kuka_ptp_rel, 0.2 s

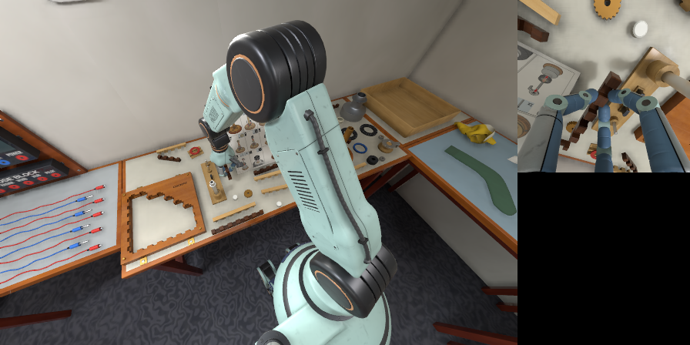R joints -11 31 104 -1 38 -72, 471 96 72, 0 1 -100, 10 99 1, 16, tips 0 -18 147, 13 8 146, -13 9 147. Torso joints 276. Base. Camera 34 176 693, 48 -27 -83, -48 -88 0

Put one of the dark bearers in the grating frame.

GRIP(1.3)
SET_middle({middle_x 0.0, middle_y -1.0, middle_z 0.0})
